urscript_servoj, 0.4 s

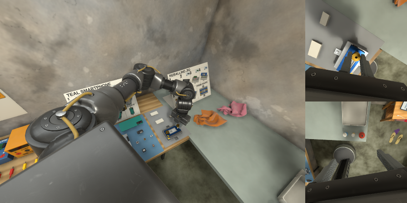R joints -24 144 26 110 -60 41 146, 460 -387 447, 0 0 -100, 0 -100 0, 110. L joints 77 31 -100 84 -72 -9 144, 542 261 61, 0 0 -100, 3 -100 0, 22. Torso joints 819. Base. Head 46 44. Camera 107 59 717, 50 52 -70, 72 -70 0
servoj([-0.4141, 2.5220, 0.4545, 1.9198, -1.0501, 0.7161, 2.5460]) # right
rq_move(0) # right
servoj([1.3484, 0.5464, -1.7524, 1.4590, -1.2516, -0.1557, 2.5062]) # left
rq_move(203) # left
set_torso([0.819])
set_base([0.000, 0.000, 0.0000])
set_head([0.8013, 0.7692])

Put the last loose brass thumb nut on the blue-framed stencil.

servoj([1.3344, 0.5408, -1.7562, 1.4381, -1.2369, -0.1603, 2.4898]) # left
rq_move(221) # left
set_base([0.000, 0.000, -0.0001])
